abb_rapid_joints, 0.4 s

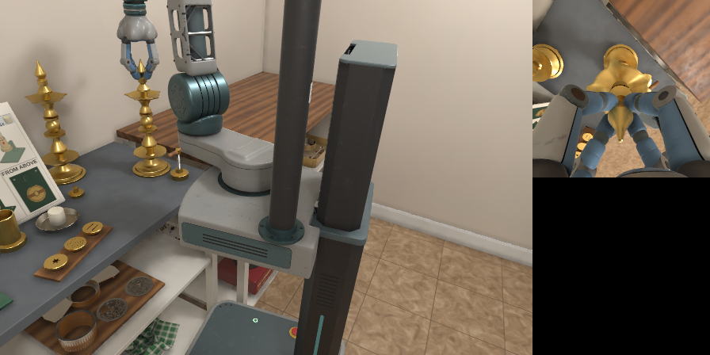R joints 19 13 0 101 1 79 158, 491 -228 284, 0 0 -100, -98 20 0, 18, tips 0 -19 157, 18 0 157, 0 18 157, -20 0 157. Torso joints 593. Base. Camera -184 729 579, 24 -84 -49, -95 -30 6
MoveAbsJ [18.7,13.2,0.1,101.2,1.5,78.6,158.0], vmax, fine, tool0;
g_MoveTo 18.4;
Set_thumb [0.0,-19.1,156.8];
Set_index [17.8,0.0,156.9];
Set_middle [0.0,18.3,157.2];
Set_ring [-19.7,0.0,156.7];
Set_torso [592.9];
Set_base [0.0,0.0,0.0];

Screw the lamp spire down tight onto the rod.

MoveAbsJ [23.1,6.7,-0.2,101.7,1.0,78.6,143.0], vmax, fine, tool0;
g_MoveTo 26.0;
Set_thumb [0.0,-23.9,157.1];
Set_index [22.7,0.0,157.3];
Set_middle [0.0,23.0,157.5];
Set_ring [-24.3,0.0,156.9];
